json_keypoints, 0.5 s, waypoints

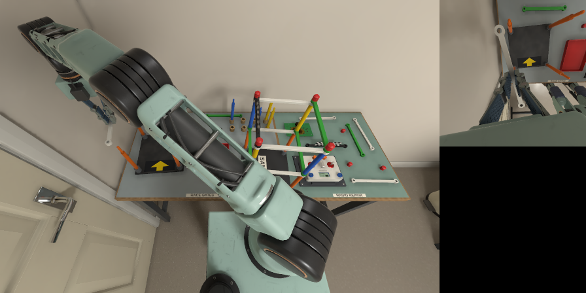R 427 540 316, -1 -1 -100, 24 -97 0, 11. Base. Head 0 57. Camera -10 135 808, 54 0 -84, 0 -100 0
{"arm": {"points": [428.7, 540.9, 435.6, 423.6, 555.1, 315.6, 430.8, 525.3, 315.6]}, "base": [0.0, 0.0, 0.000], "head": [-0.002, 1.002]}

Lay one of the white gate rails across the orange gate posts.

{"arm": {"points": [459.4, 538.3, 379.6, 458.6, 547.7, 259.6, 460.1, 527.8, 259.7]}, "base": [0.1, 0.0, 0.000], "head": [-0.003, 1.000]}
